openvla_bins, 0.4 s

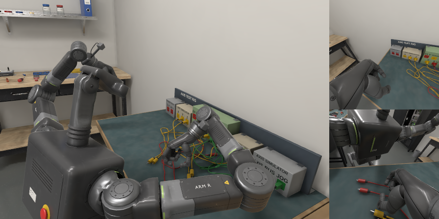R 43 217 783, -8 100 -3, -99 -7 12, 14, tips 18 27 107, 17 67 108, 7 44 74, -10 40 66, -22 39 59. L -251 -125 1050, 44 88 19, -27 33 -91, 14, tips 15 -26 125, 15 -67 125, 6 -43 74, -10 -40 66, -21 -39 60. Base. Camera 531, 2 -94 -35

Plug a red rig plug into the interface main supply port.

126 142 120 130 105 121 37 128 128 128 128 128 128 128 128 128 128 128 128 128 128 128 128 128 128 128 128 128 37 128 128 128 128 128 128 128 128 128 128 128 128 128 128 128 128 128 128
